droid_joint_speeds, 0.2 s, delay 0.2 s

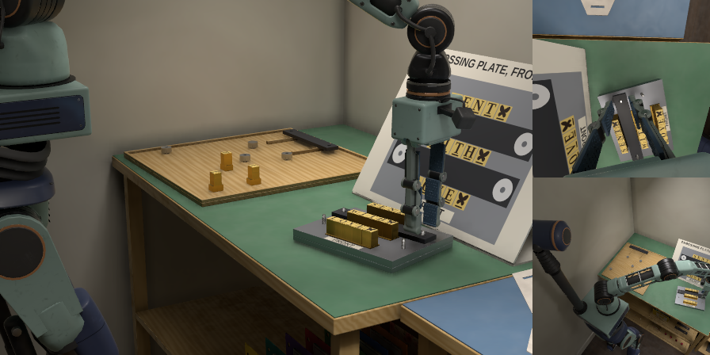R joints 48 66 9 57 -10 58 -145, 499 -455 61, -1 1 -100, -96 -28 1, 35. Torso joints 412. Base. Camera -292 -1476 498, 44 85 -28, 89 -46 -2

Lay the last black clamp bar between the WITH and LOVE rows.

[-0.20, -0.52, -0.01, 0.96, 0.03, -0.41, 0.44, 0.72, 0.000, 0.000, 0.000, 0.00]
